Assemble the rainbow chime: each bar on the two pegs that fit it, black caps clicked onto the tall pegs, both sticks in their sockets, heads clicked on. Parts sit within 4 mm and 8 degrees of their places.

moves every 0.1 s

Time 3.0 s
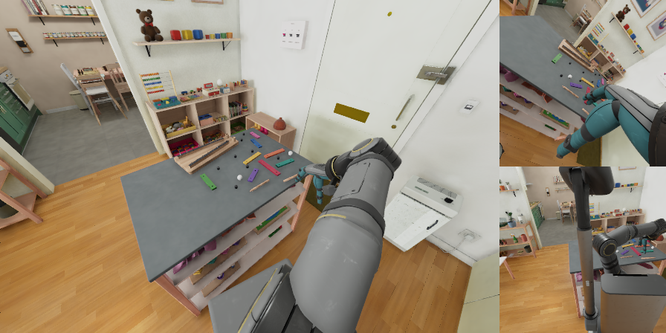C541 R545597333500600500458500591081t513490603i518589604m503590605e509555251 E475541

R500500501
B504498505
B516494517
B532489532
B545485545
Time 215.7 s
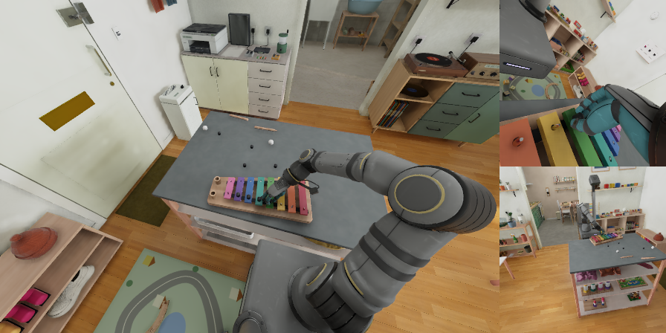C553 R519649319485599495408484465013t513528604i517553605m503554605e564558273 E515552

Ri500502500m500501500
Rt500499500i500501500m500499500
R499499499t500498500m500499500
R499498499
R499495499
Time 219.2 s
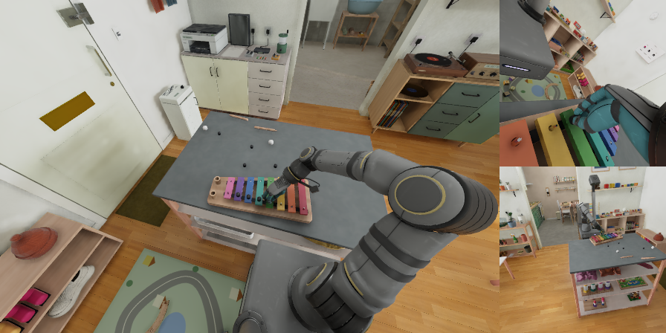C553 R519647320485599495408484465003t513534603i518548606m503550606e563558273 E515552

R497486506500504500500t500498500i500501500m500501500
R495477515500509500500t500497500i500502500m500502500
R492479531500517499500t500494501i500505500m500505500
R488487546500523499500t500488501i500510500m500509500
R486498557500528499500
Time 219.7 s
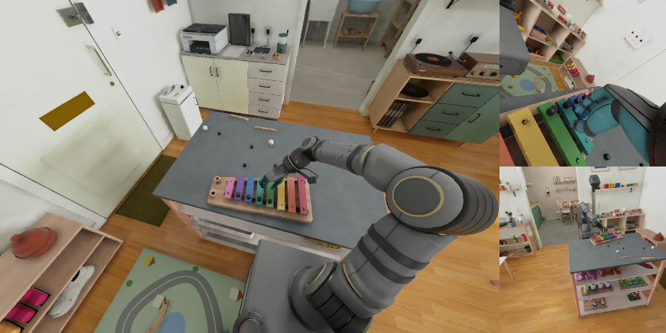C553 R517640331485599497402485484019t513525604i518556606m503557606e561556272 E515552

R484504561501531499500m500504499
R485507562501532498500
R484508562501534498500
R485508562500534498500
R485508562500535499500
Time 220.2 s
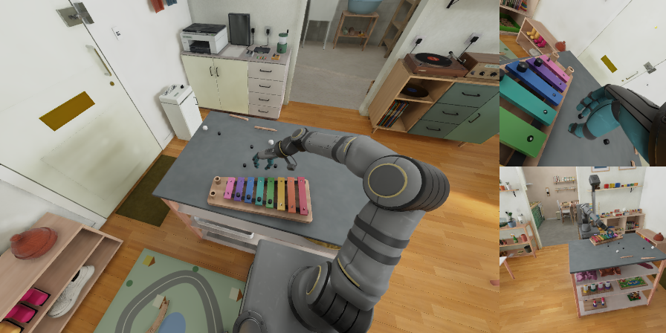C553 R511642358488599503406488531026t512520605i518559606m503559605e559562282 E515552

R485508562500535499500
R484509562501535498500
R484509562500535498500
R484509563500534498500
R484509563500533499500
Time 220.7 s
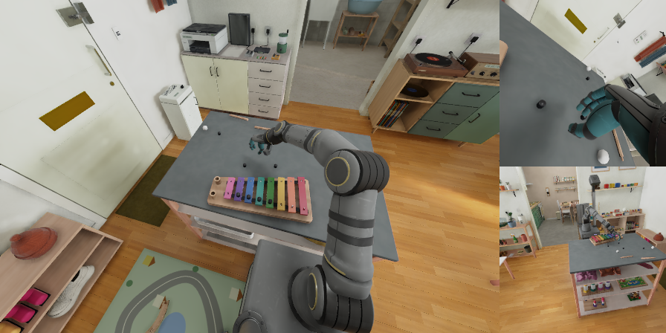C553 R506646386492600506433490574026t512520605i518559606m503559605e547569293 E515552

R484510562500531499500
R485512555501527499500
R487515546501522498500
R490517530501515498500
R493518516501510499500
